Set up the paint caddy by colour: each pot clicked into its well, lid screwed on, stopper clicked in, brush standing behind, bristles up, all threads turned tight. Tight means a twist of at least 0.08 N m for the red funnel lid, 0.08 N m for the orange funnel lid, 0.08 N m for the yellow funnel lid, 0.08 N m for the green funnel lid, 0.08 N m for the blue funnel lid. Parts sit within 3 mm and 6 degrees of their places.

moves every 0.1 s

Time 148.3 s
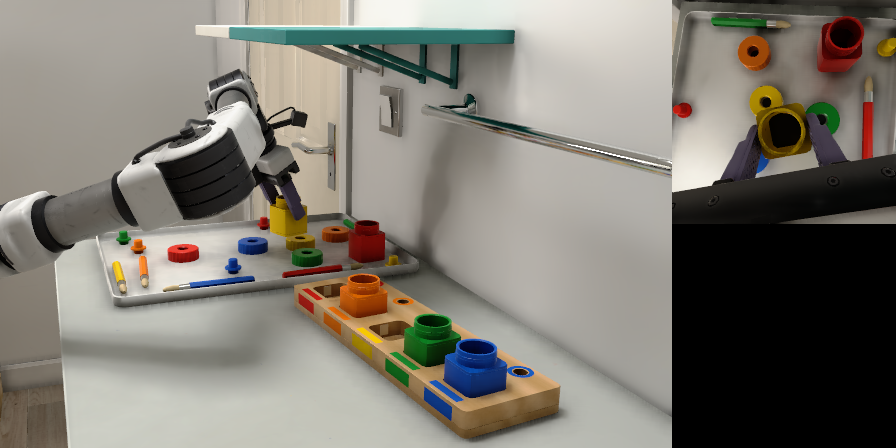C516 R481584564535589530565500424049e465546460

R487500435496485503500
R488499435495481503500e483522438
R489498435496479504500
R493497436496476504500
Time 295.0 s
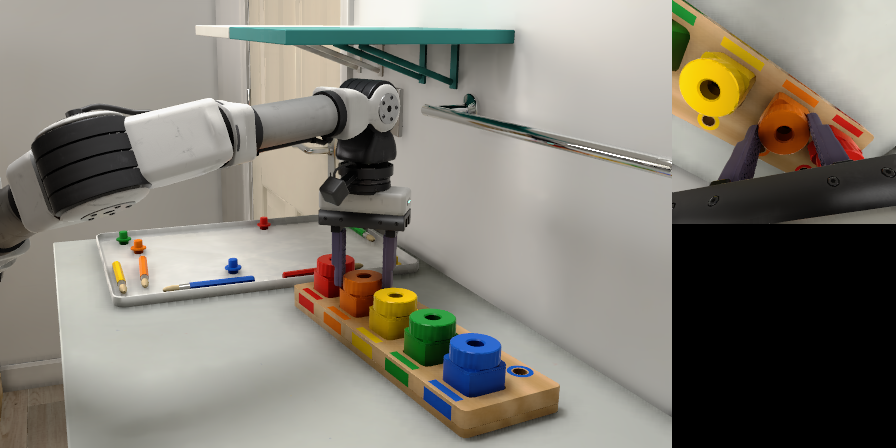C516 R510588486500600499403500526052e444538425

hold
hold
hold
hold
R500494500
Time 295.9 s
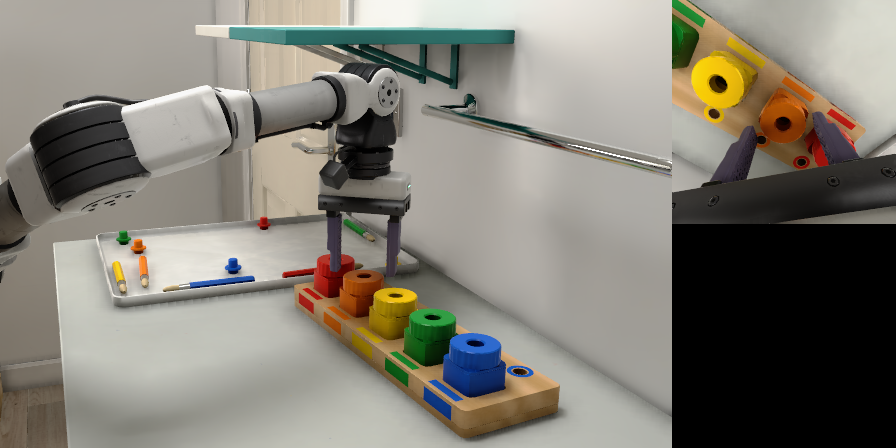C516 R510583486500600500403500525063e444536426

R486496516500487500486
R474499530500477501500e508512500
R465499541500469501489e513518502
R460500546501464500500e514513508
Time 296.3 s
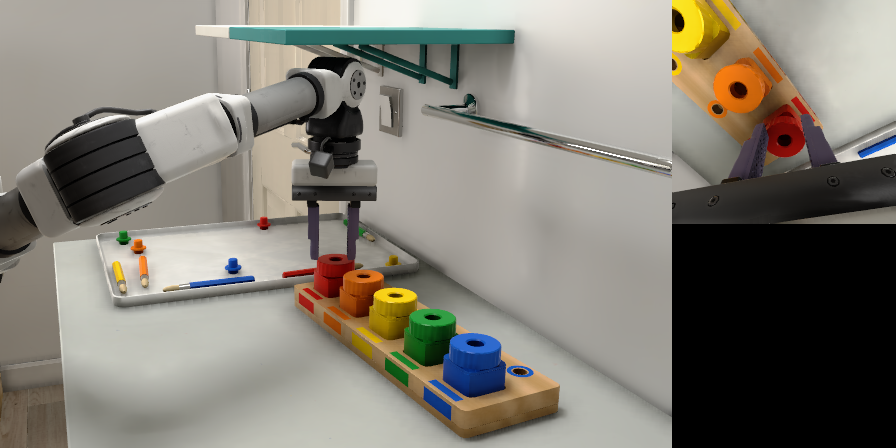C516 R498582500500600500401500489038e447540426

R458501548501462500495
R456502549500462501500
R456503549500462501500
R456503548501462501500
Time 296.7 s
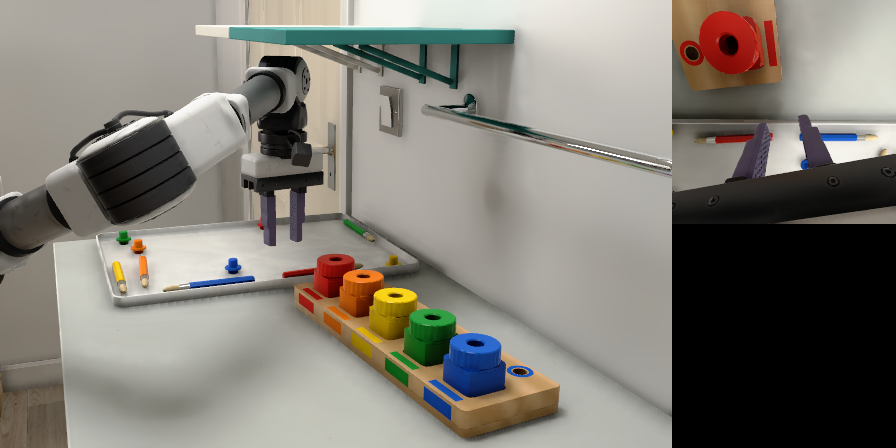C516 R480583520500600500422500437033e452541434

R457504547501462501500
R458504546500463501500e520507535
R461506543500466500500e518507536
R470512532501474500500e514509529
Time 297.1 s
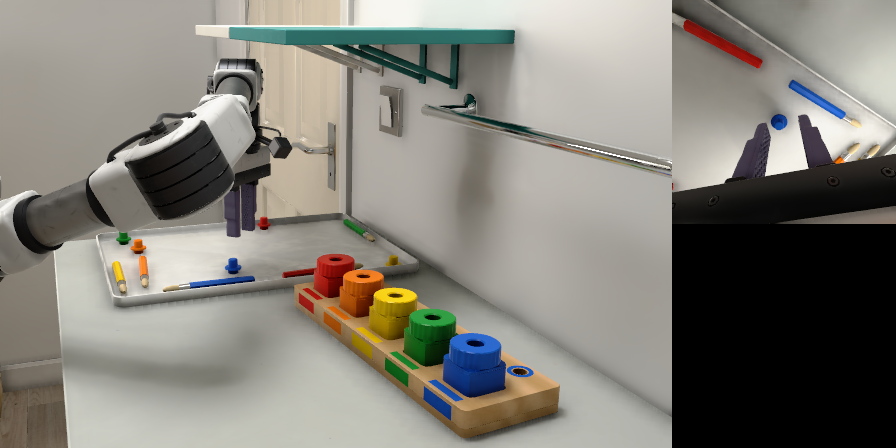C516 R462585539500600500464500407033e460543448

R481517521501483501500
R491517510500492501500
R497514503
R500508500
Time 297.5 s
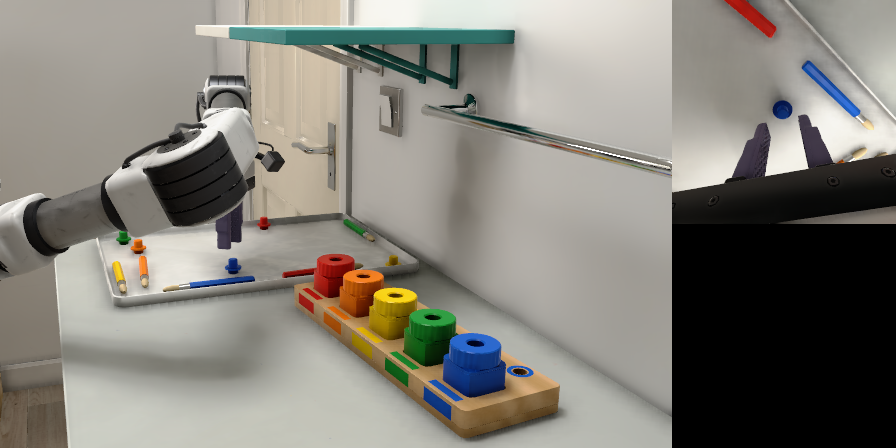C516 R459592543500600499474499403033e463547454

hold
hold
hold
R501503500501500500500
R502508500
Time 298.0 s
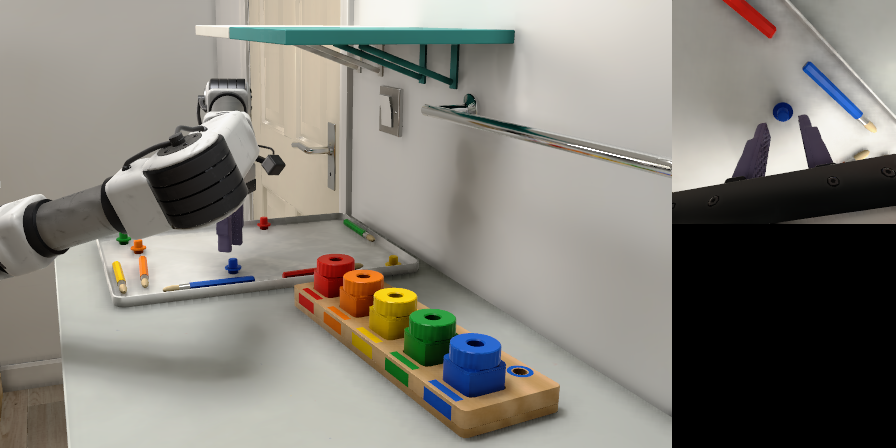C516 R459593543500600500474500403033e463547453

R503514499
R502518499
R501516500
R500511500
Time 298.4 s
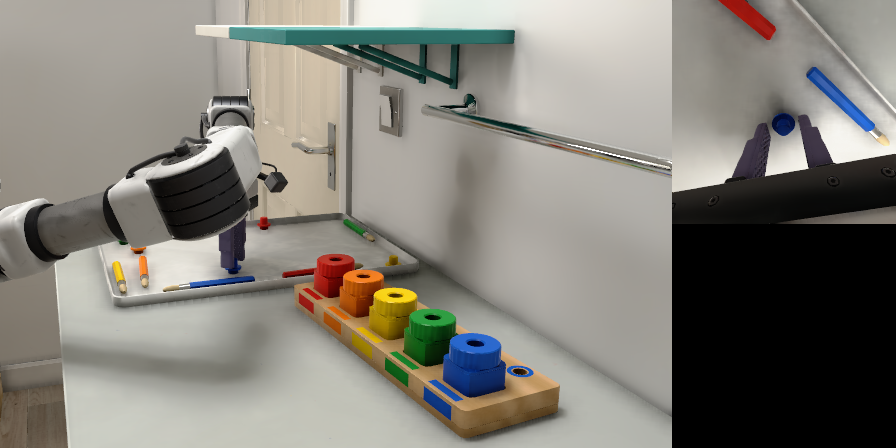C516 R460600543500600500474500403033e464550452

hold
R500501500
hold
R500500500500500500475
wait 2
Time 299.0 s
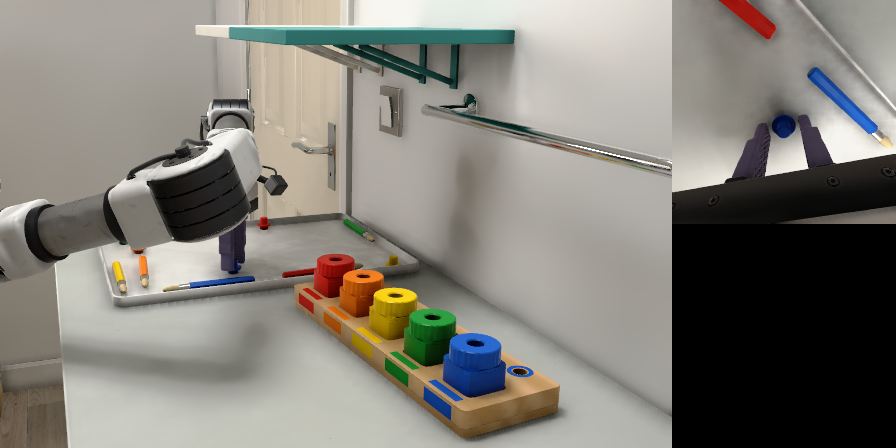C516 R460600542500600501474500404028e464551452

hold
hold
hold
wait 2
R501495498
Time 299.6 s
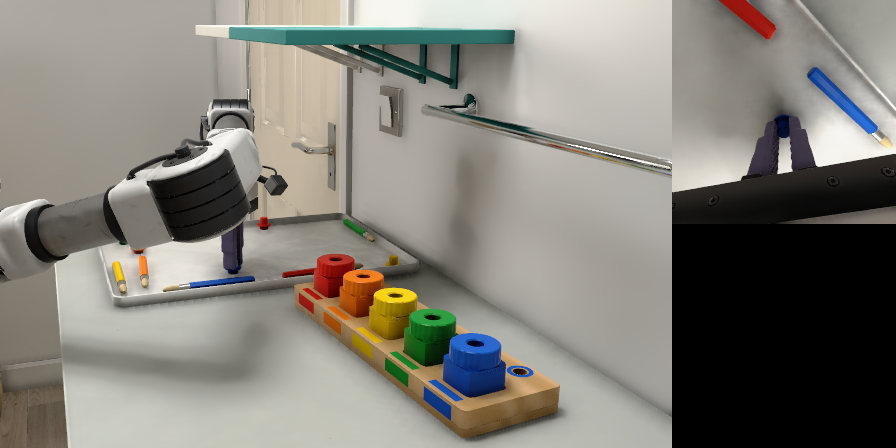C516 R460600542500600500474500403013e464551452

R502490494
R506485483
R511483470
R515485456e485504460
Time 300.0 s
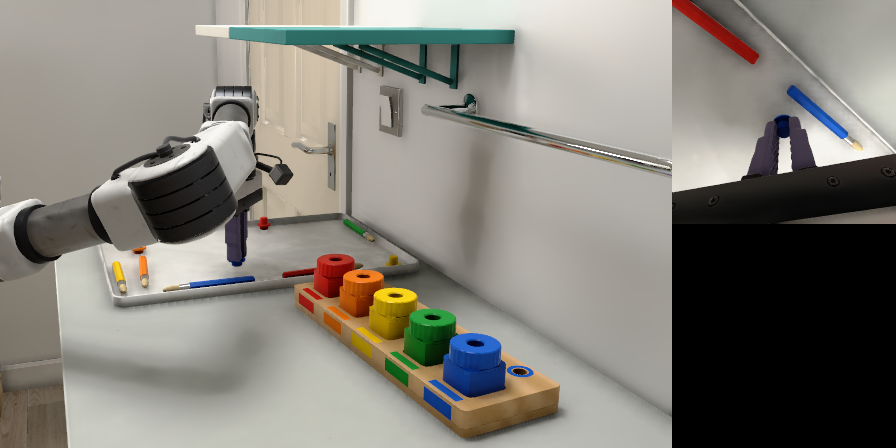C516 R463594533500600501474501403013e461549445

R518488447e481509454
R520491443e476509451
R521491442e468495454
R521492443e465492457
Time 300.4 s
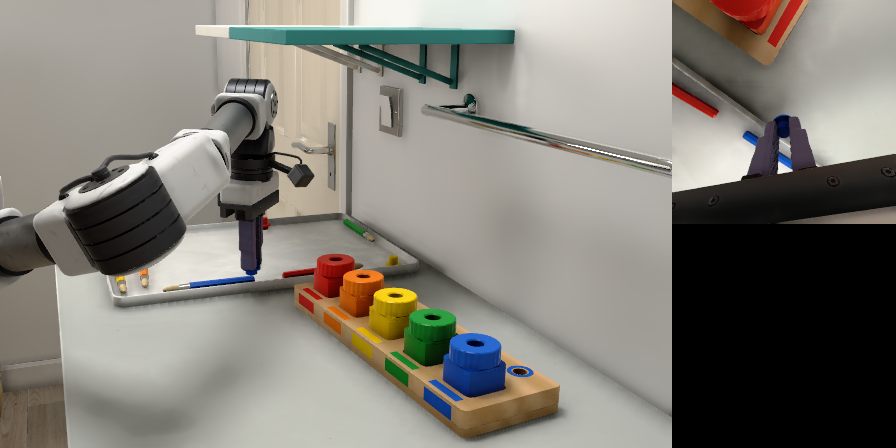C516 R472590509500600501474501404013e451551425

R522491443
R525492444500500500500e467495468
R526493444e468492473
R527492445
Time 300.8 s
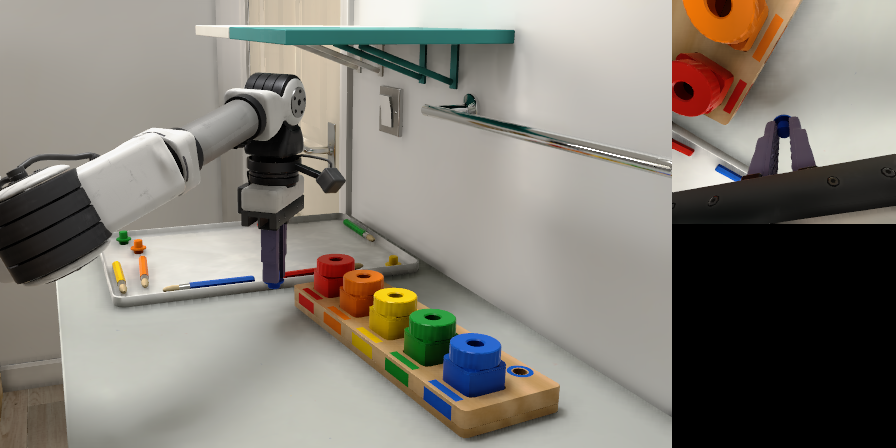C516 R482586485500600501474501403013e437549411

R530493446
R533494448e483494490
R535493449e486488495
R538491451
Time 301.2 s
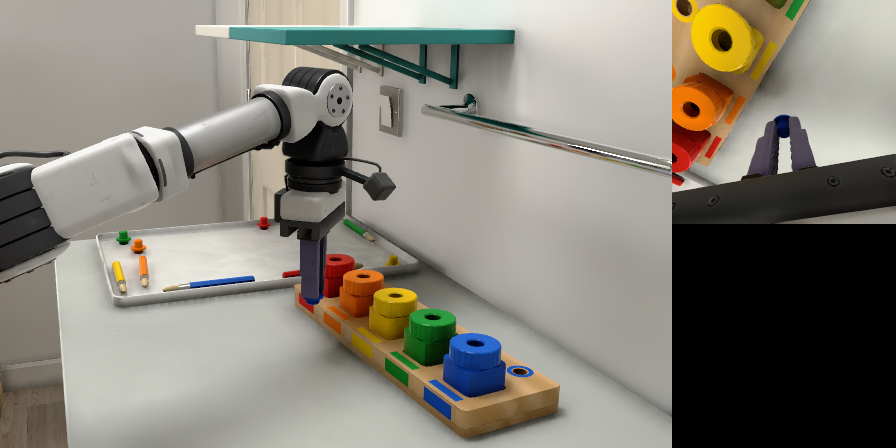C516 R497583463499600501474500403013e430547406

R541492454500500499500
R544493457
R547493460499500498500
R550492463
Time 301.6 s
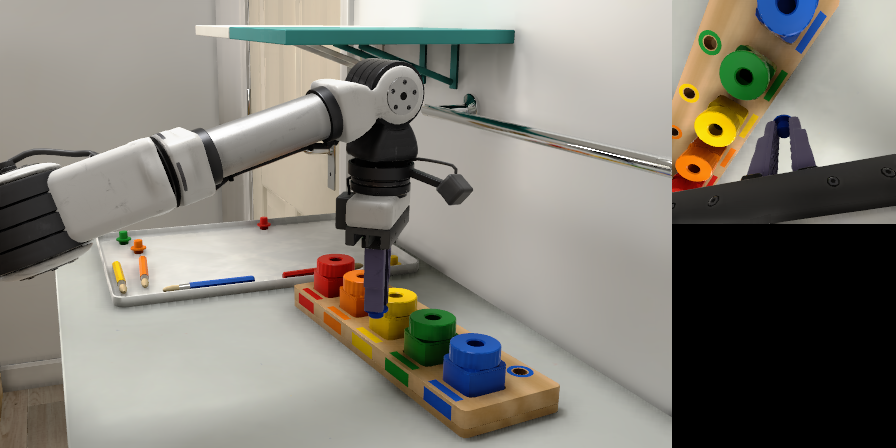C516 R515580445499600501474501403013e434548409

R552492466
R551494471
R546496478
R534498486
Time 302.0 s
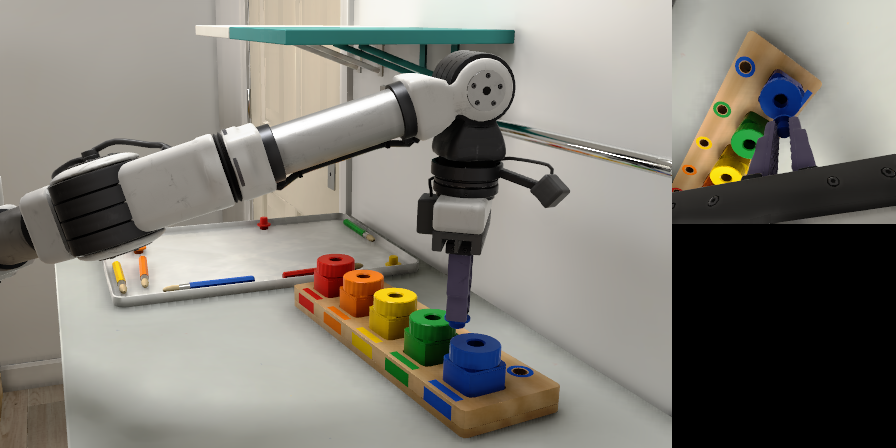C516 R535579433499600501474501404013e448547423

R520501493
R509501498
R503500500499500499500
hold
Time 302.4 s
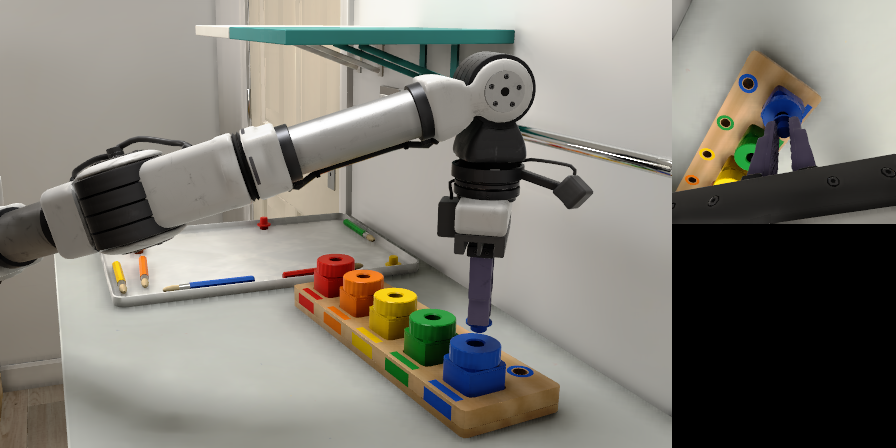C516 R538579432500600500474500404013e452548429

hold
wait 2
R500501501
R500502501
R500505502
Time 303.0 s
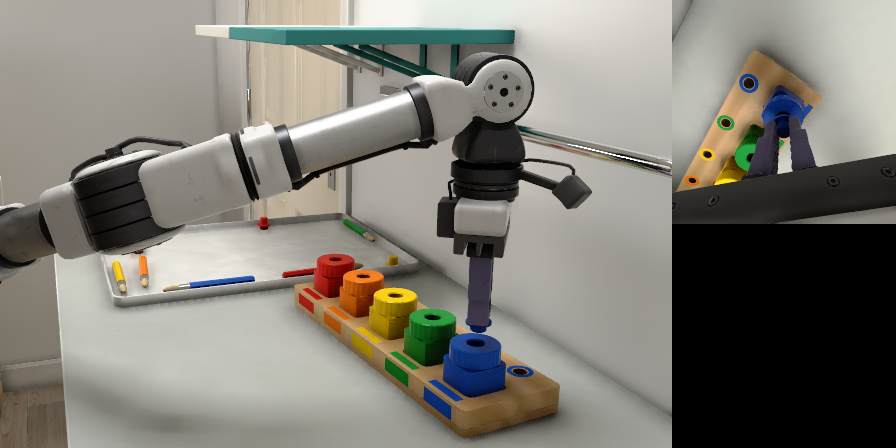C516 R538579432500600500474500404013e452548428

R500507502
R500509501
R500511501
R500513500
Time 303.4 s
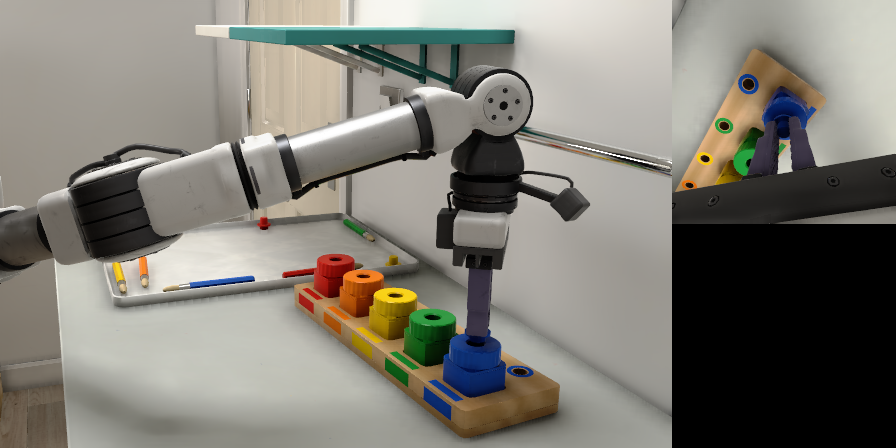C516 R538583433500600500474500404013e451549427

R500514500
R501518501
R501517501
R501520501
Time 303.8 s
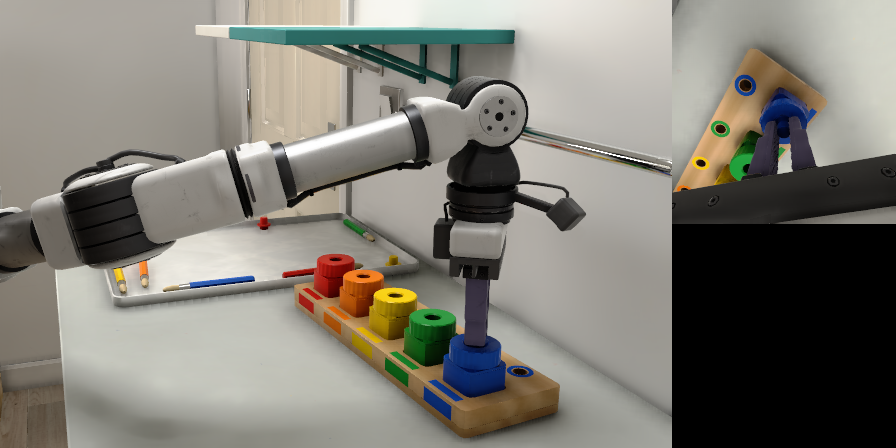C516 R538585433501600500473500404013e451551425

R501522501
hold
hold
R501512501
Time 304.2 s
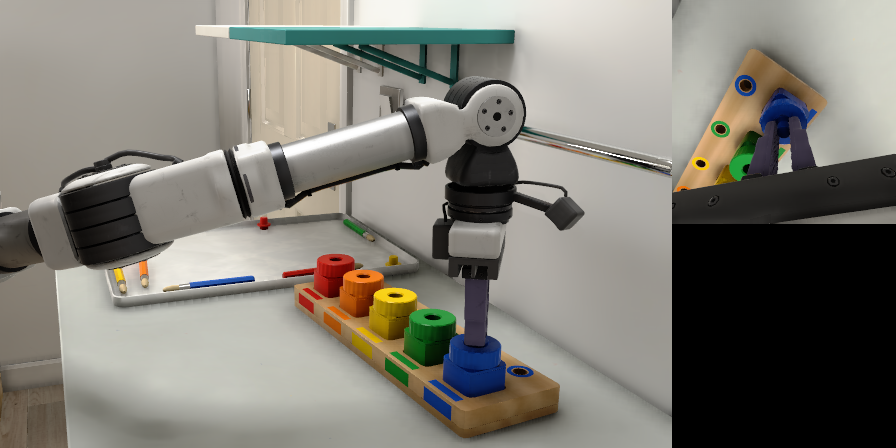C516 R538585433502600500474500404013e450551425

R501503501
R501499501
R501498501
hold
hold
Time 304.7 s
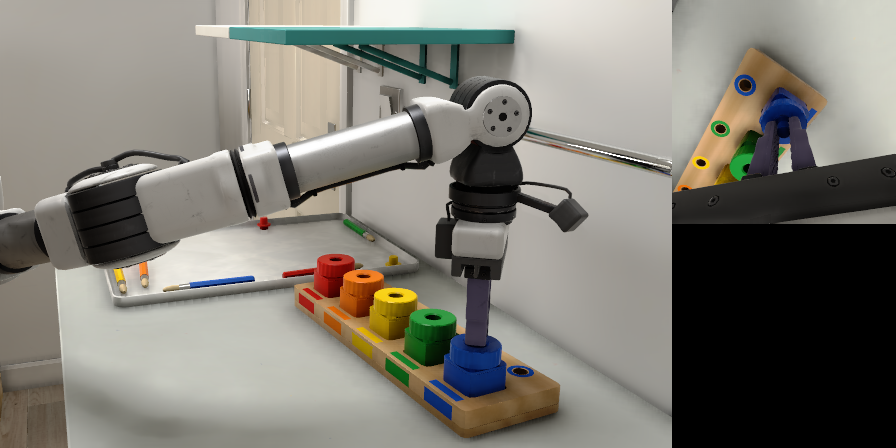C516 R538585433500600500474500404013e451550426

hold
R500499501
R500500501501500500515
hold
R500500501500500500500
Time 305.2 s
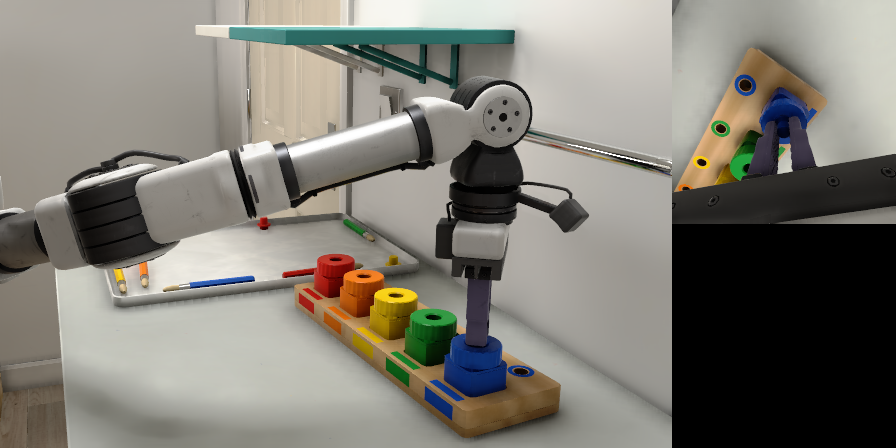C516 R538585433500600500474500404013e451550426

hold
R500501500
hold
hold
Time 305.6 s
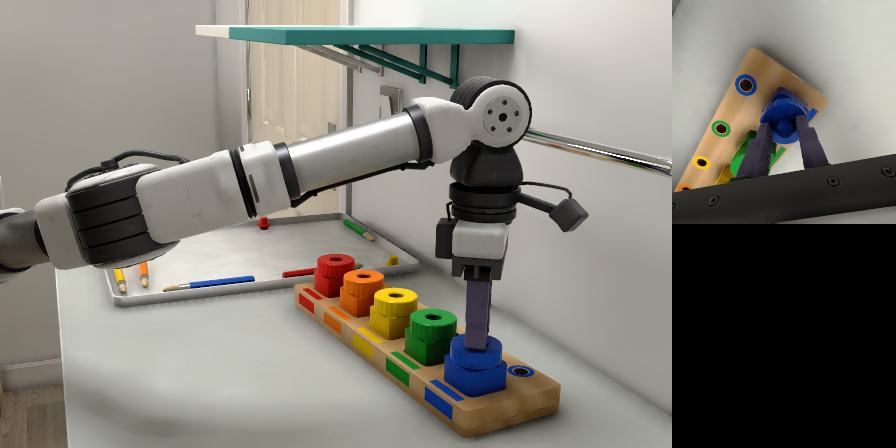C516 R538585433500600500474500404028e451550426

hold
R497496501
R491492503500499500500
R478489508500498500500
R464489512500497500500
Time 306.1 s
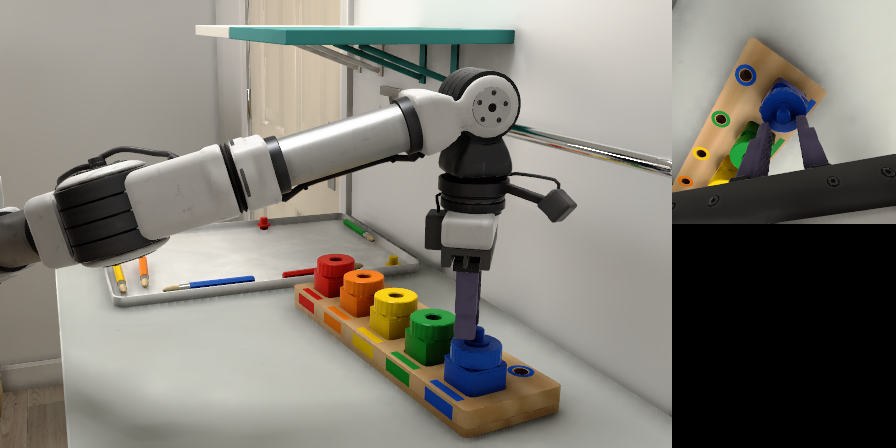C516 R534582435500600500475500403028e447549422

R452491518501495501500
R444494522501494501500
R442497526500494501500
R443498529500494501503
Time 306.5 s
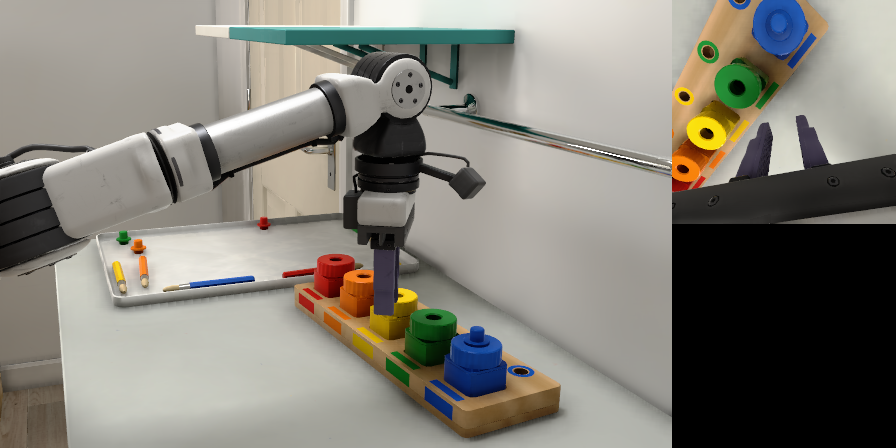C516 R512579443501600500483500402028e432546408

R445498533501493501500
R446499535501493501500e478501486
R447500537501493502500
R449500539501493502500
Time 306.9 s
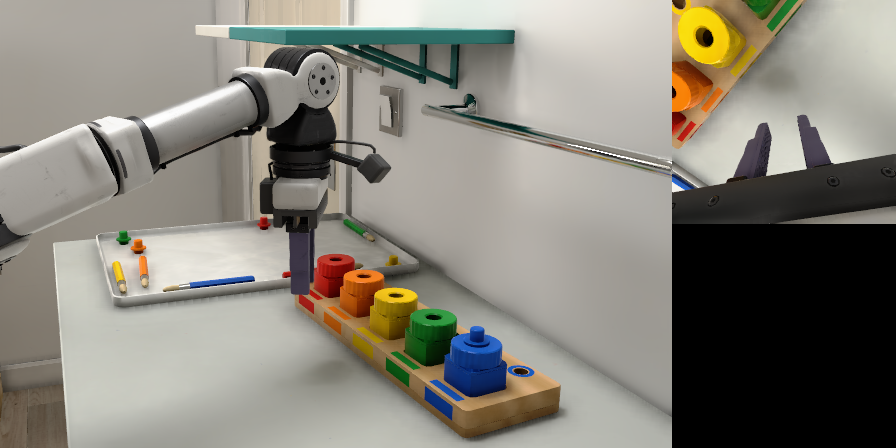C516 R489578457501600500492500400031e422546402

R452501542501493501500
R454502544500494501500
R456504546500494501500
R458504548501493501500
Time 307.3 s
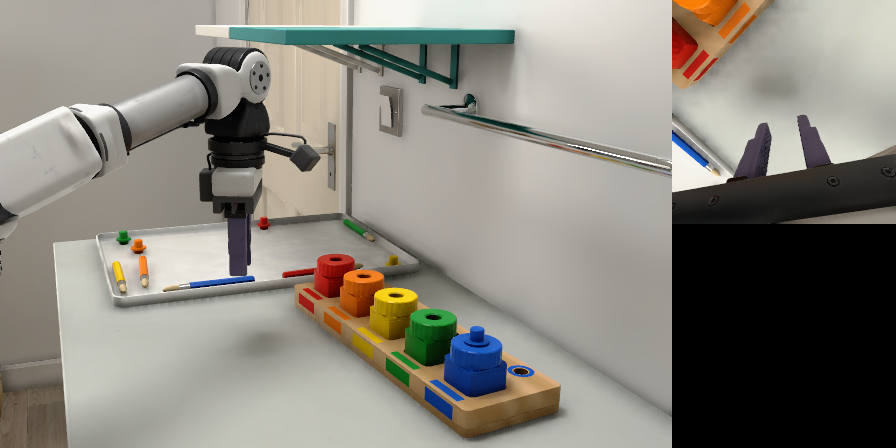C516 R470579475501600499502499400031e421543402

R459504550501493501500
R460504550500493501500
R463505552500493501500e529491524
R465505553501493501500e540499530
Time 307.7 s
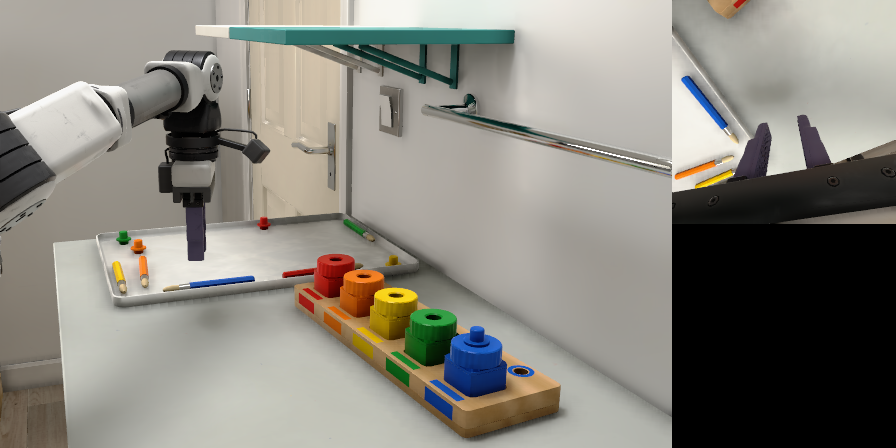C516 R453581495501600499512499401031e428537410

R467506554501493501500e549506538
R468506555500493501500e550504547
R468506555500493500500e548504555
R469506555500494500500e544505561
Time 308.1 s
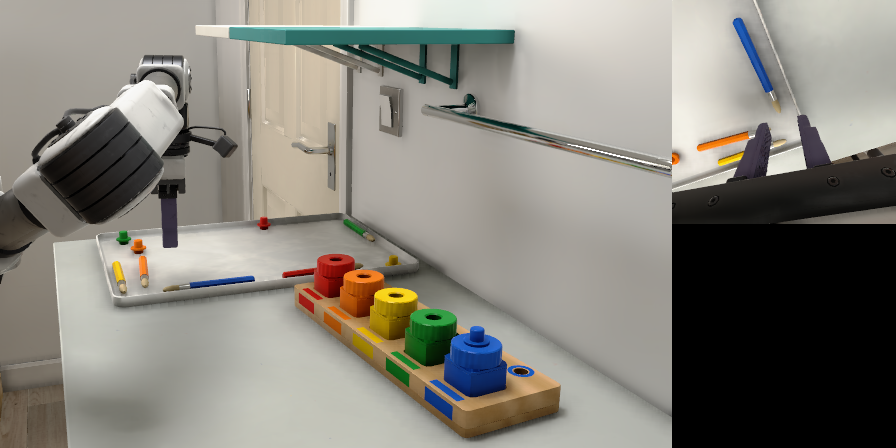C516 R440583518500600500522500402031e448539430

R470506555501494500500e537503566
R471506555501493500500e531504570
R471505555500493500500e524503572
R472505556500493500500e516502572
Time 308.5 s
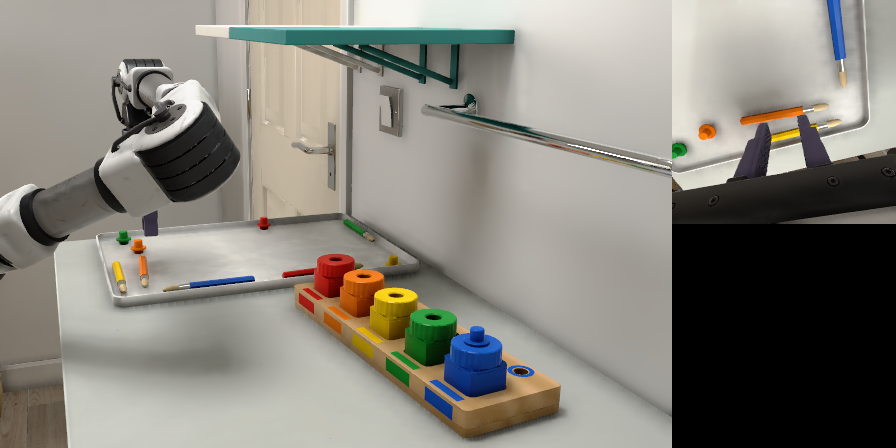C516 R427586542500600500531500405031e462540460

R473505556501494500500e511508573
R472505556501494500500e503506571
R472505556501495500500e494499567
R473504555501497500500e488497562
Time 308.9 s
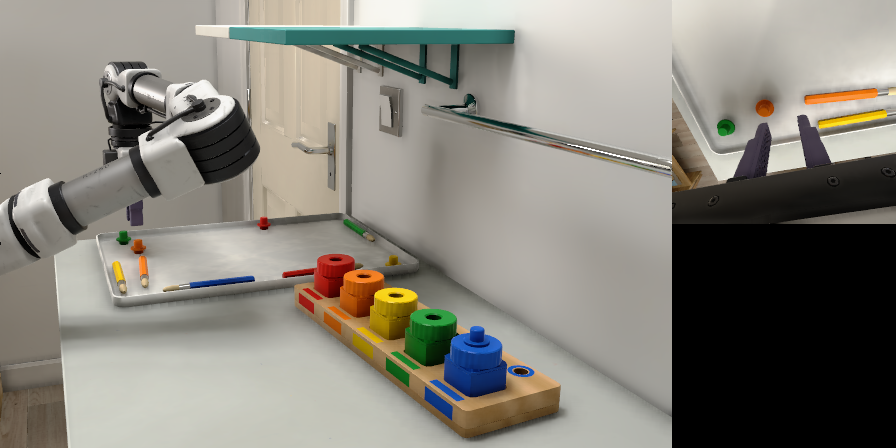C516 R414588565500600500539500408031e463541490

R476505548501498500500e490510557
R480509539501498500500e492516547
R488511524e495512528
R495509511e497506512
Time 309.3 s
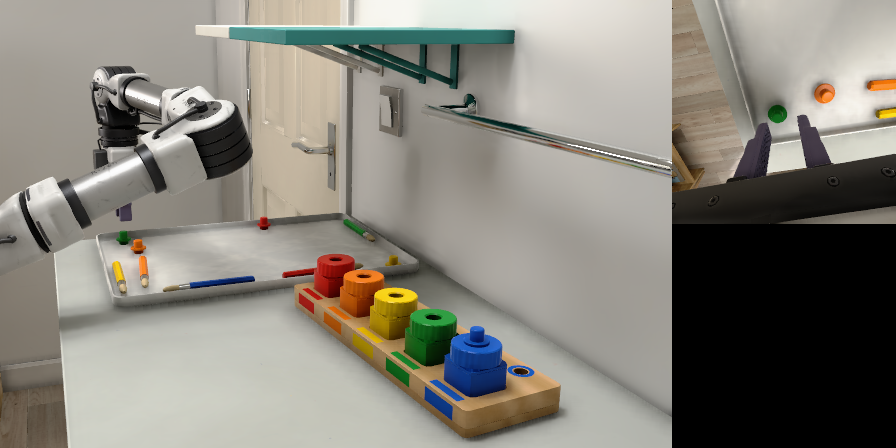C516 R405591581500600500542500409031e459545509

R499505504
hold
hold
hold
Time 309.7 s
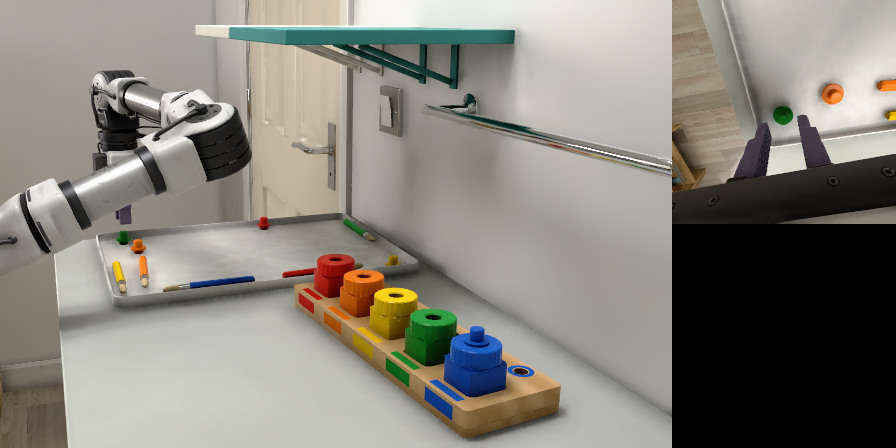C516 R405592582500600500542500409031e458546510

R500503500
R499508500500500499500
R499514500
R499517500
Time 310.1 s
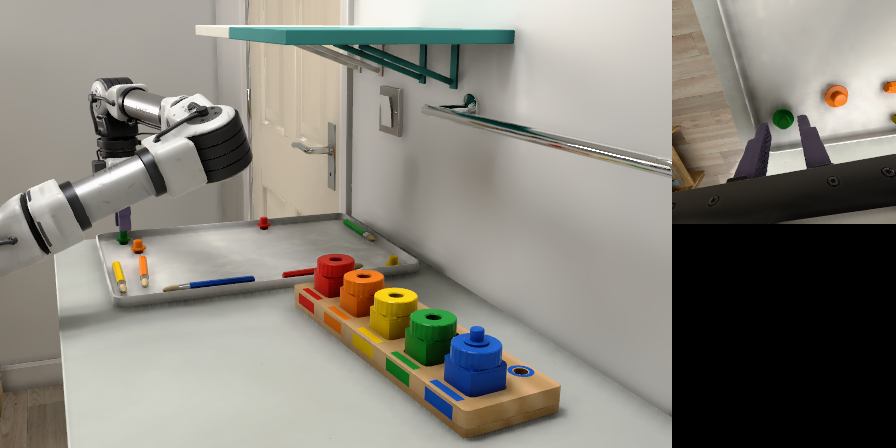C516 R404597583501600500542500409031e459546511

R500514500
R500509500
R500505500
hold
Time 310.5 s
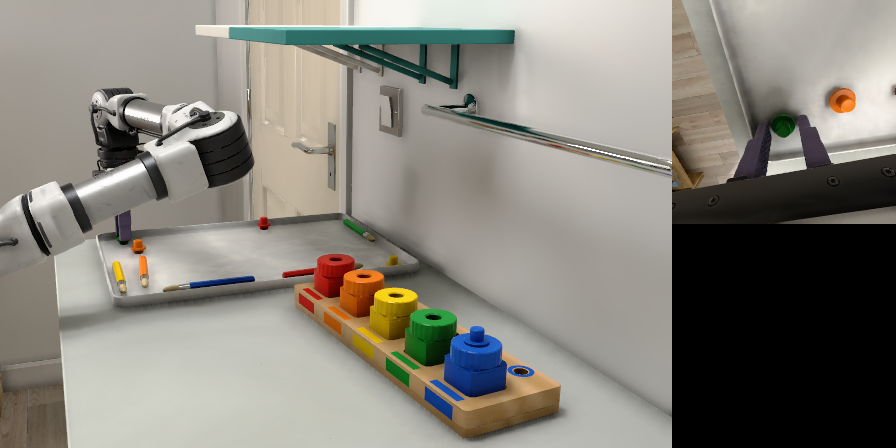C516 R404600583500600500542500409031e459548511

hold
R500499500500500500477
hold
hold
hold
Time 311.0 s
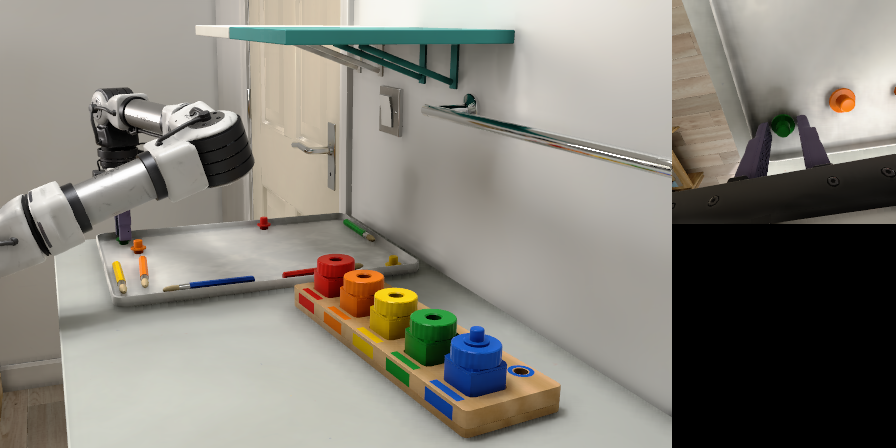C516 R404600583500600500542500409023e459548511

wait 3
R500500500500500500494
hold
hold
R501496498
R502490493
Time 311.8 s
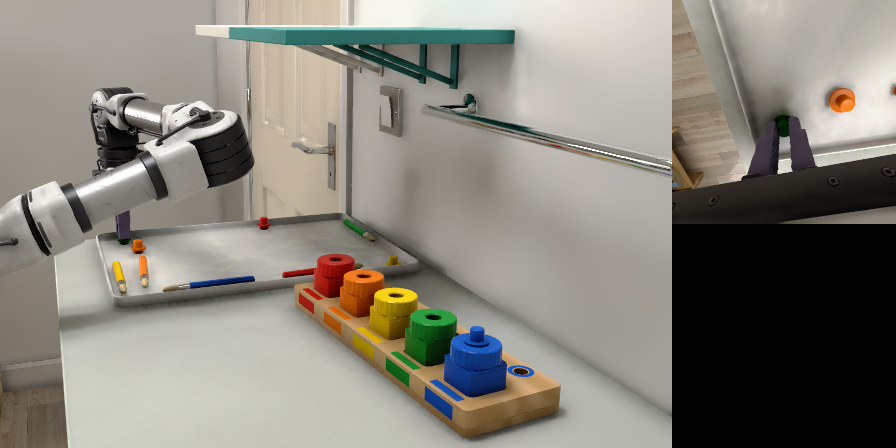C516 R404599582500600500542500409013e459548511

R507484480
R511480467
R516480454e512497456
R518482447e513502448
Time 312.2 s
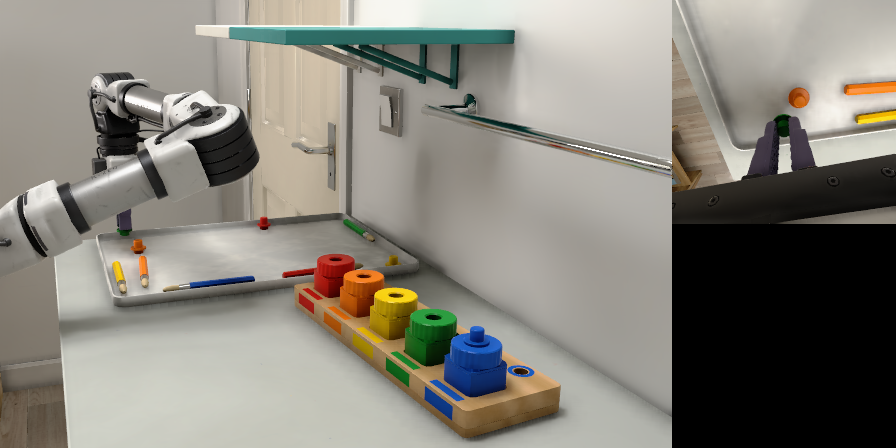C516 R409592570501600501542501409013e463545498

R521484444499500501500
R522486444
R523488444
R524489443e495501431
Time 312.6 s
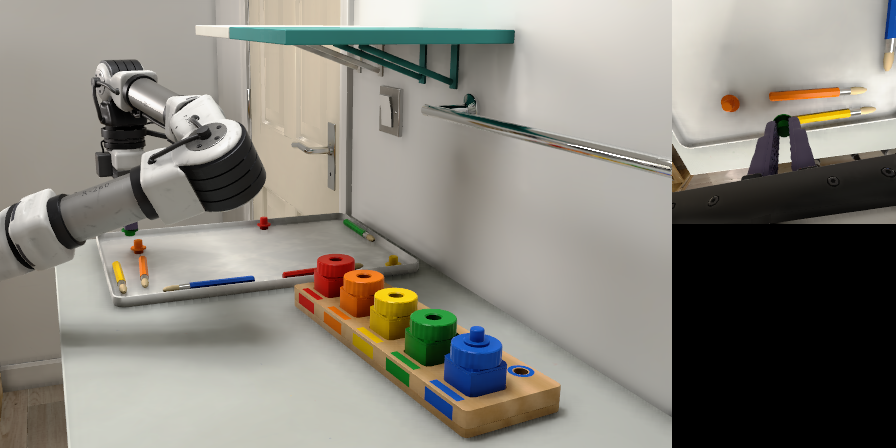C516 R419586546500600501542501409013e466548472

R525490444e486496427
R527491445e479497425
R530494446e471499425
R532495447e463497428
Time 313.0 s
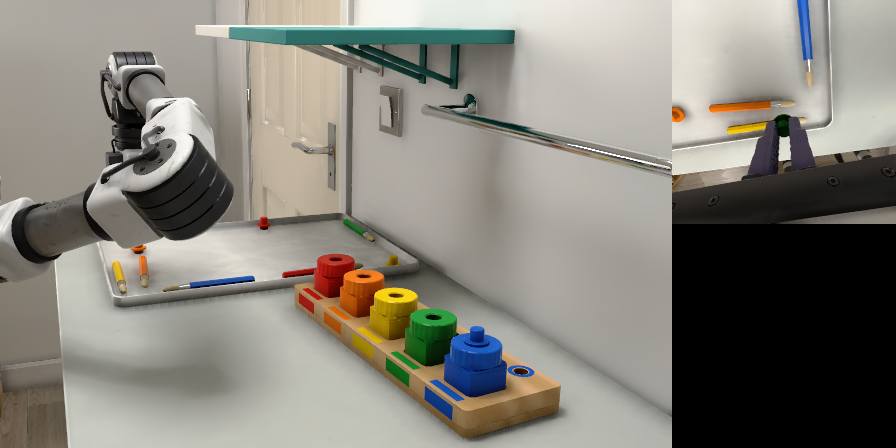C516 R430582523501600501542500409013e458547440

R533496448500500501500e457498432
R534497448e453499440
R536498450e452498449
R539498452e455497460
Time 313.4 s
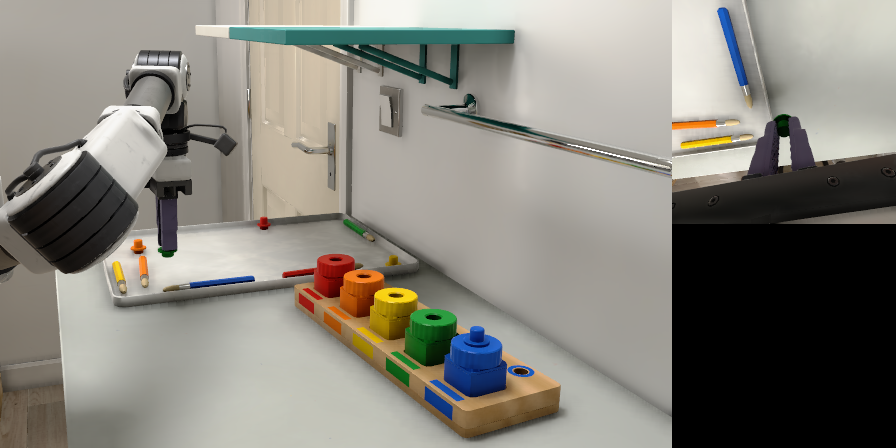C516 R445581501500600501542501409013e439547414

R542498455e463499470
R544500456500500499500e466495478
R546500458e475498484
R547500459e486503490
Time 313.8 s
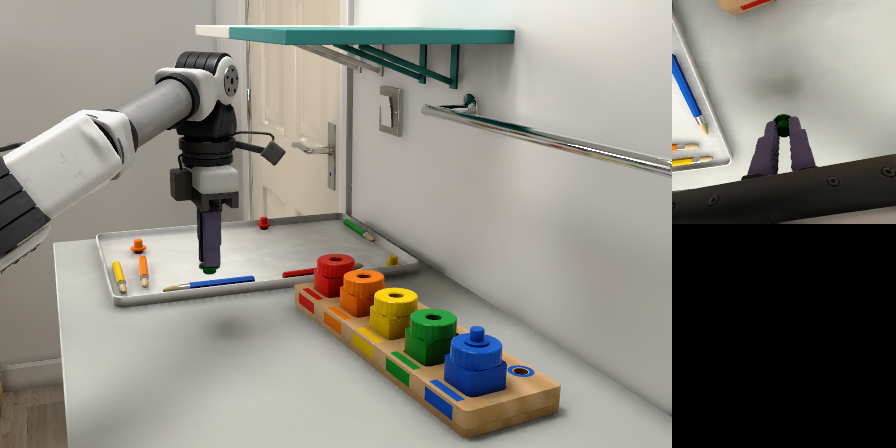C516 R463580482500600501541501409013e425546404

R550500462e491495497
R552499465e499494502
R554498469e509498506
R556498471e517503509
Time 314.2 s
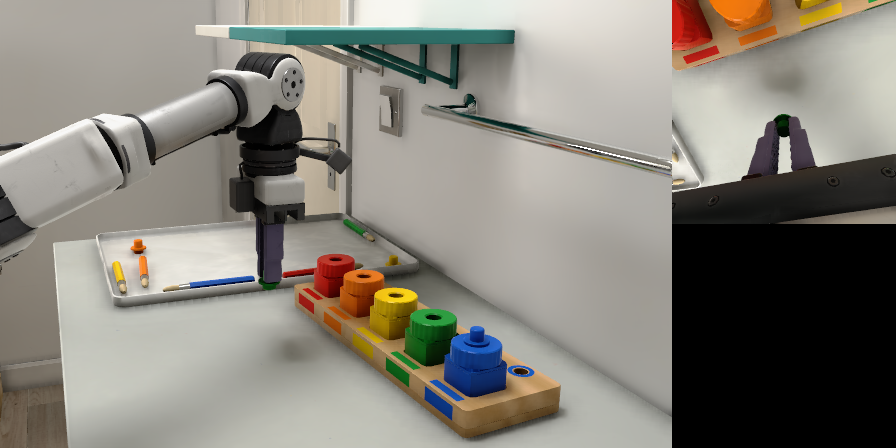C516 R484580467499600500542501409013e425546404

R558498473
R558497475500499498500
R560496479
R560496482499500498500
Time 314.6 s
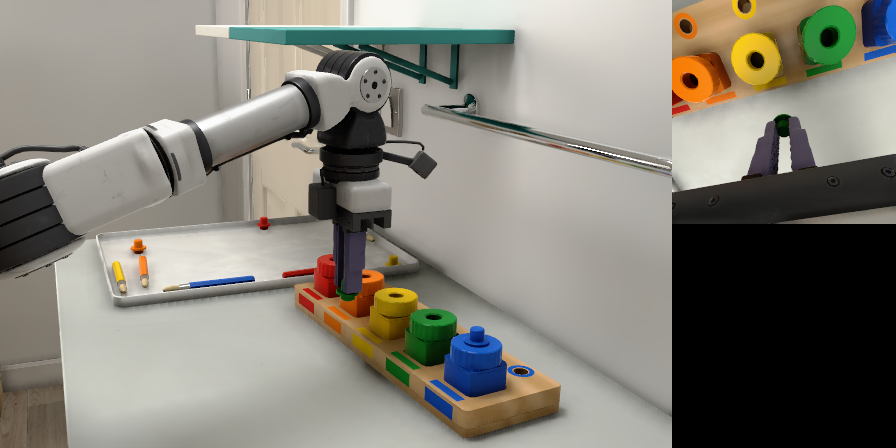C516 R508579456500600501542501409013e435547410

R555498486
R546500490
R531503494
R517505498
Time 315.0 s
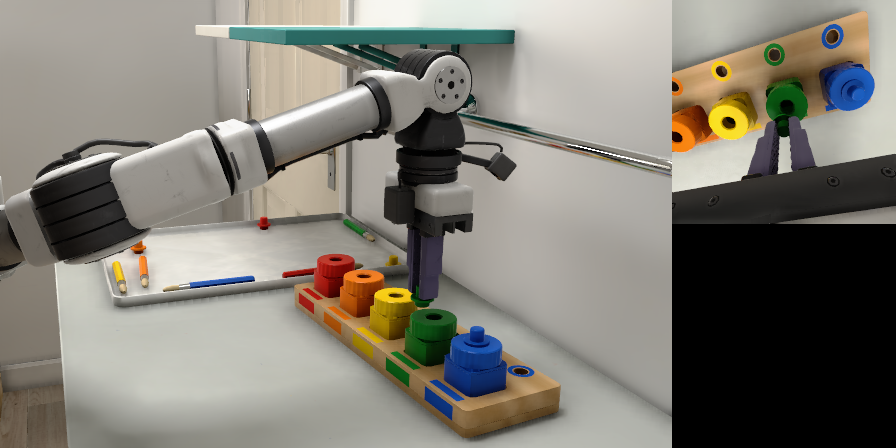C516 R527579450500600500542501409013e446547420

R507504501
R503501502
hold
hold
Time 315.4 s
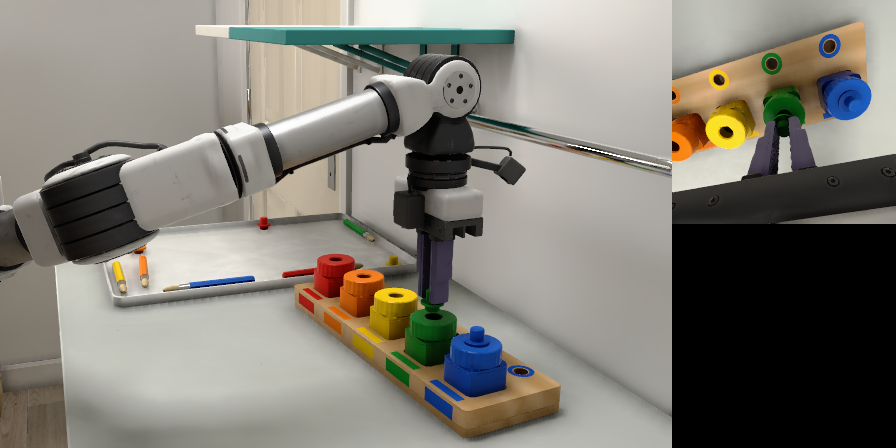C516 R529580451500600500542500409013e447548422

hold
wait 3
R501501500
R501502500
R501502500
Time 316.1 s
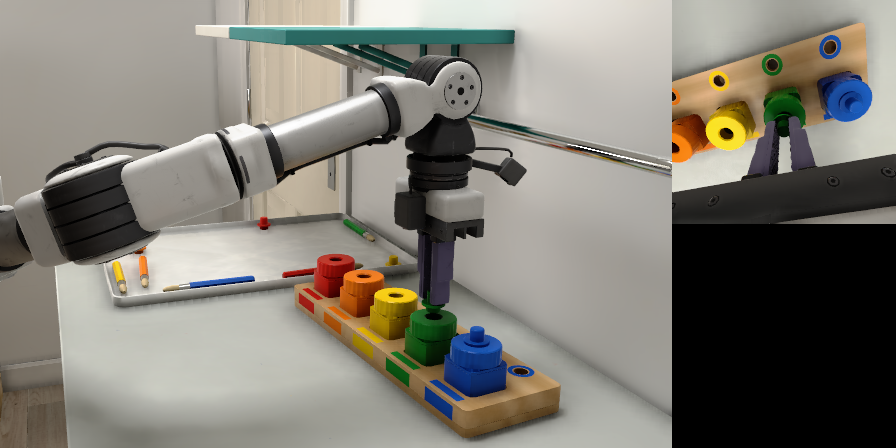C516 R529580451500600500542500409013e447548422

R501502500
R501505500
R500509500
R500512500
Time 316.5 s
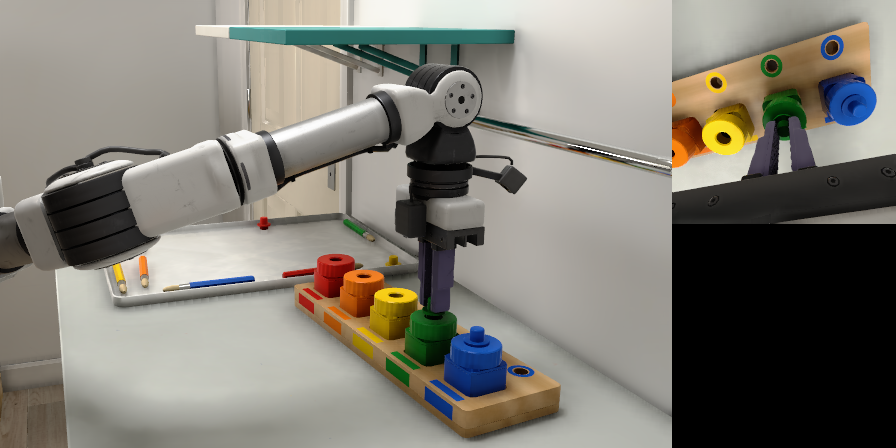C516 R529583451500600500542500409013e447549421

R500513500
R500514501
R500518501
R500521501
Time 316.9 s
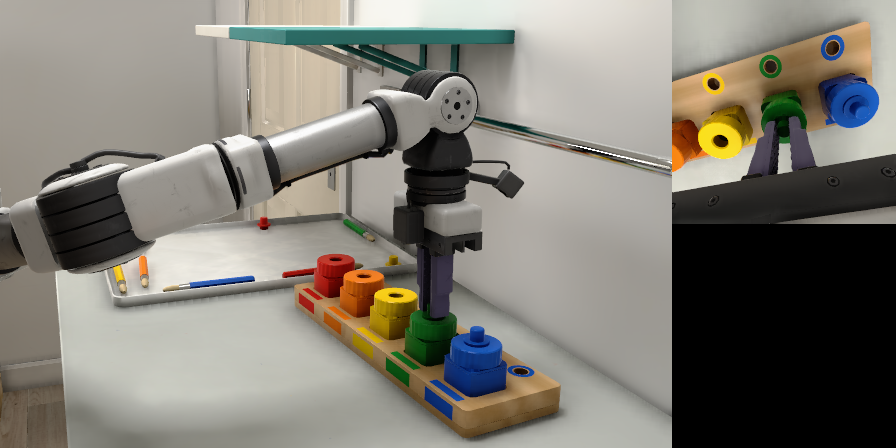C516 R529584451502600500542499409013e447550420

R500523500
hold
hold
R501511501
R501502501
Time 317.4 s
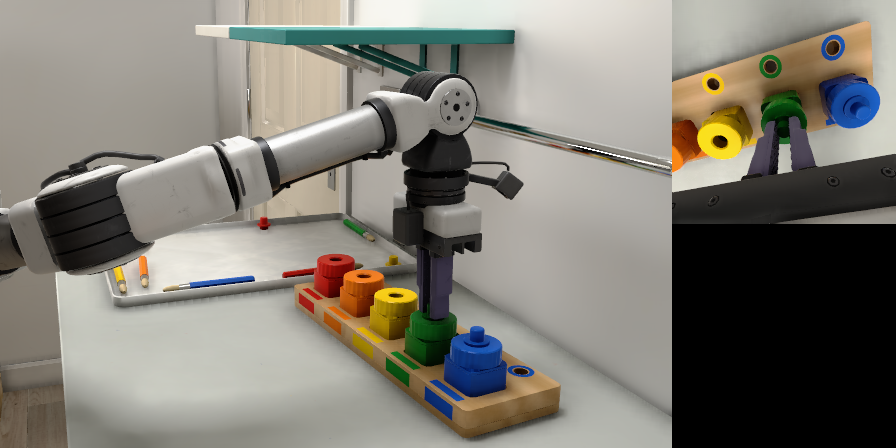C516 R529584451502600500542499409013e447550420

R500499501
R500497501
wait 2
R500497501
hold
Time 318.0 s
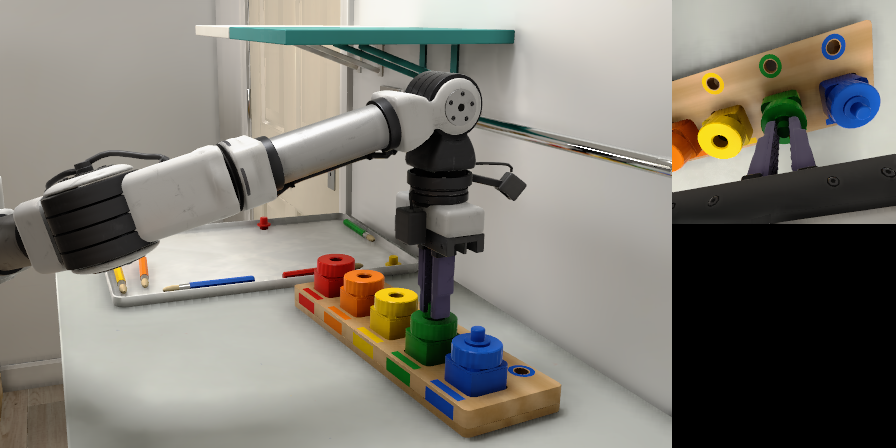C516 R529584451500600500542500409013e447550421

hold
hold
R499499501
R499500501500500500515
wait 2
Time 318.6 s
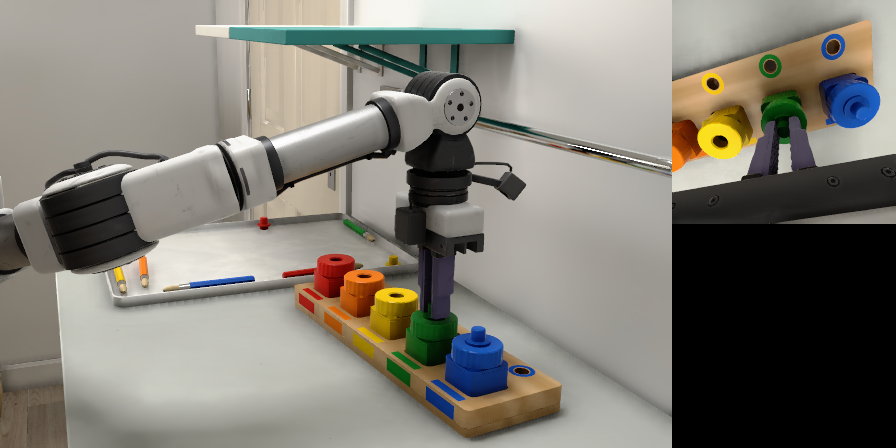C516 R529584451501600500542499409013e447550420

hold
hold
hold
hold
